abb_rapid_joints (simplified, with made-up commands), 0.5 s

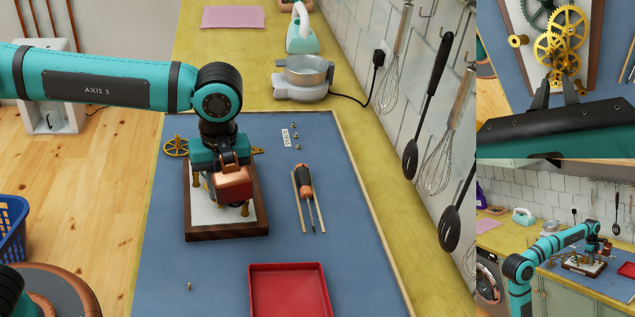R joints 3 -1 97 0 84 77, 647 -26 90, 0 0 -100, 98 18 0, 23. Camera 654 -714 694, 3 79 -61, 100 -4 1
MoveAbsJ [2.6,-1.1,96.8,0.2,84.1,77.1], v10, fine, tool0;
g_MoveTo 23.3;

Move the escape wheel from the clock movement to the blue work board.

g_MoveTo 13.9;
